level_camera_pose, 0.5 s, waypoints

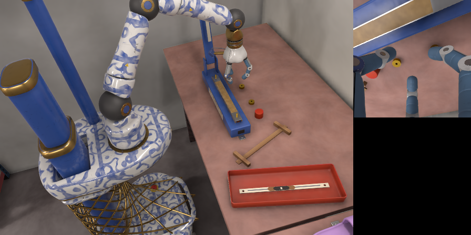R 131 768 965, 0 100 -1, 64 1 77, 53, tips 0 -34 147, 30 17 147, -30 18 147. Camera 1662, -10 71 70, 99 15 0
R533692491500600499564501577053t500500500i500500500m500500500

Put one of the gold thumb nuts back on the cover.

R539695501500600500525500597052
